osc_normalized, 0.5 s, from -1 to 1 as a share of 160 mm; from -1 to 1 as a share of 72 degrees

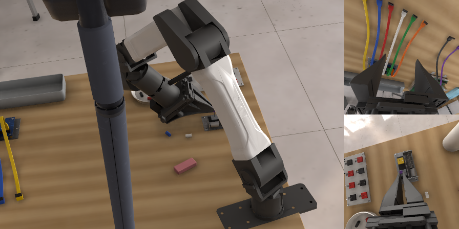R 362 -294 39, -16 -62 -77, -97 25 0, 7. L 396 297 113, 1 4 -100, 4 100 4, 75. Camera -633 54 925, 74 -19 -65, -31 -95 -8

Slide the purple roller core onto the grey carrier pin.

[-0.003, -0.002, -0.024, 0.001, -0.003, 0.000, 1.00, 0.000, 0.000, 0.000, 0.000, 0.000, 0.000, -1.00]
